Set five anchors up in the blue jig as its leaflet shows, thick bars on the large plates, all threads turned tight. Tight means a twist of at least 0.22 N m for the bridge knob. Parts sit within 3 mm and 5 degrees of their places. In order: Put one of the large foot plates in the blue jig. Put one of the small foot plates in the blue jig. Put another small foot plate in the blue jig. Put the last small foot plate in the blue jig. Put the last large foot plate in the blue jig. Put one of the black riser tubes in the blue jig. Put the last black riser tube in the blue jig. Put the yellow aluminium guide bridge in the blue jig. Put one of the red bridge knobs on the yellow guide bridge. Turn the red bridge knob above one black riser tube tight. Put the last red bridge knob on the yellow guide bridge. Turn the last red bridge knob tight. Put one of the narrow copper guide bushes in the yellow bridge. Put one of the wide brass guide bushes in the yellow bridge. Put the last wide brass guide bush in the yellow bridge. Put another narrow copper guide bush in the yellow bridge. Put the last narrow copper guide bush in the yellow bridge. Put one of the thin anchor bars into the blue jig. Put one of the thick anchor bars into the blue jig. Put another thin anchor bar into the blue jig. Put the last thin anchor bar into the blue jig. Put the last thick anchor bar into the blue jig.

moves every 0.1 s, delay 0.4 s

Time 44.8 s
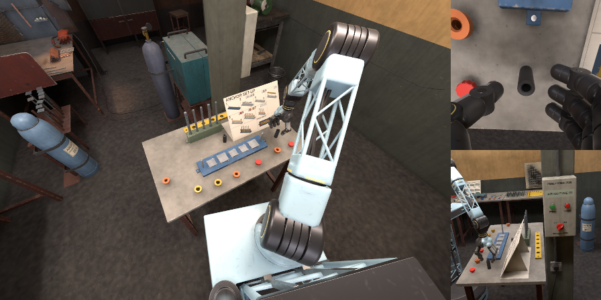C555 R593706439500600500453500588057t500459676i530539678m500539678r470539678e579549365

Rt500501500i500500501m500499500r500499500
Rt500504499i500498500m500498500r500498500
Rt500506498i500498499m500497499r500498499
Rt500512496i500493498m500493498r500493498
R500498500t500510497
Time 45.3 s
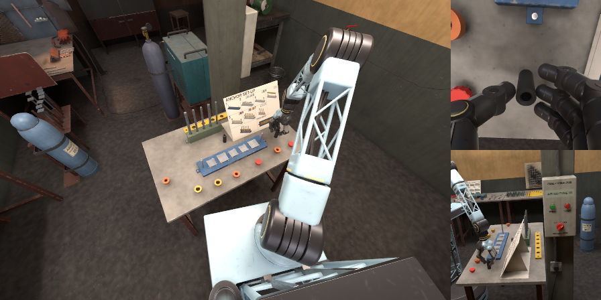C555 R593711439500600500453500588026t500474676i530524678m500524678r470524678e580553367

R500487500m500493498
R499474499m500491498
R492462496i500499500m500490497r500499500
R484457492i500499500m500489497r500499500
R470456487500500499500
R459459482i500499500r500499500
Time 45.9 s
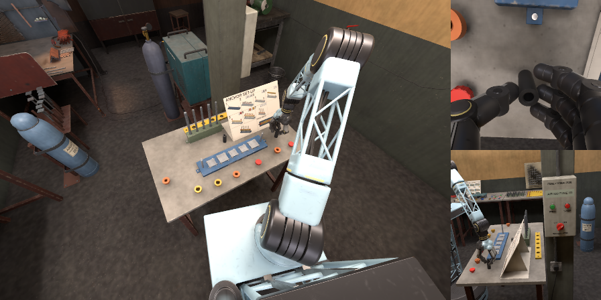C555 R593709439500600500453500588021t500479675i530518677m500524679r470517676e580551366

R455462480
R459467481
R469479485
R477490490
R488497495
